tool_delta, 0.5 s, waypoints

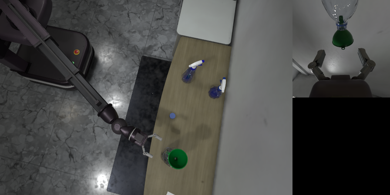R 50 847 -7, 87 -7 -49, 50 0 87, 70. Camera 1177, 0 97 25, 100 0 0

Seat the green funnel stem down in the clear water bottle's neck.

R499500488500500500500
